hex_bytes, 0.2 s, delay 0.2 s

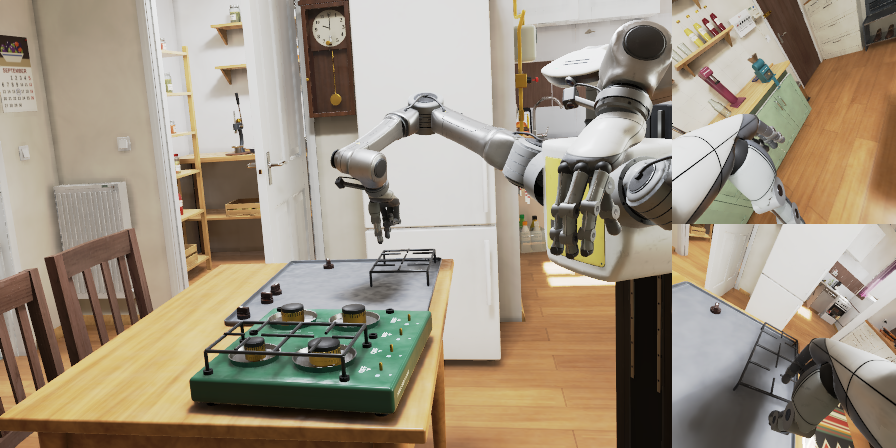R 100 379 1843, 0 100 1, 42 -1 91, 27, tips 14 21 134, 16 80 135, 7 47 80, -11 44 71. L 293 187 828, 0 100 1, 69 0 72, 104, tips 9 10 133, 25 -112 135, 6 -113 135, -11 -113 131. Base. Camera 539, -1 18 98, 100 8 0

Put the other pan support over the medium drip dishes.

8C6A778DE8187EFA77BCE800800800800800800800800800800800800800800800800800800000800800800800800800800800800800800800800800800
